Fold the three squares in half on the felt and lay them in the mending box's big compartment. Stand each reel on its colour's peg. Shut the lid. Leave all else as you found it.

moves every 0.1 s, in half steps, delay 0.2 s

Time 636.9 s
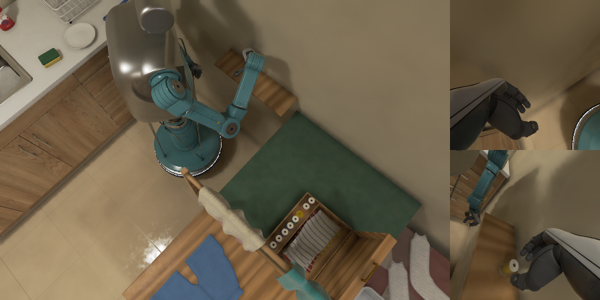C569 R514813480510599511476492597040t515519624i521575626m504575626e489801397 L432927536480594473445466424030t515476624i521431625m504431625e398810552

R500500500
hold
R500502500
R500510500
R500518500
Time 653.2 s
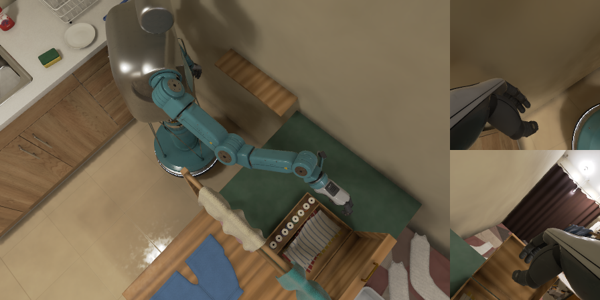C569 R588777305529591472567459437026t515526624i521567625m504568625e494769355 L432927536480594472445466424030t515476624i521431625m504431625e398810552

R481502495500502500500 B503496505
R475500493500504500500 B504495506
R472502490 B504494508
R468502489500504500500 B505493509
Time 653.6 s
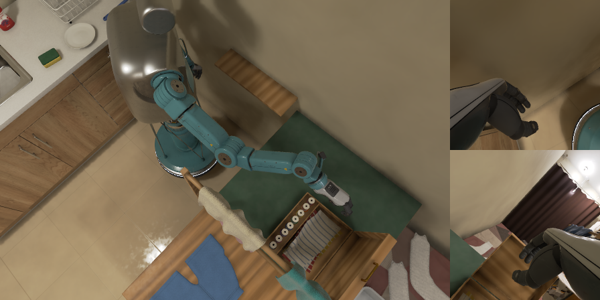C569 R588777305529591472566459437026t515526624i521567625m504568625e494772353 L432927535480594472446466423030t515476624i521431625m504431625e399810550

R464500487500504500500 B506492509
R460500486502504501500 B507492510
R458502487502504501500 B507491511
R454500485500506500500 B507490512
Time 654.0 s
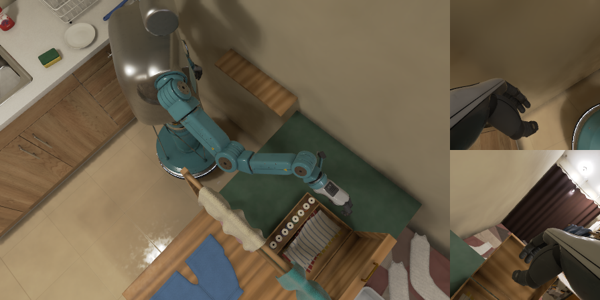C569 R588777304530591472566459437026t515526624i521567625m504568625e494776349 L433927533481594472449466421030t515476624i521431625m504431625e399810547

R451500484500506500500e463516477 B508489513
R449500483499506502500 B508489513
R446500483499506502500 B509489514
R445500482500506500500 B509488515
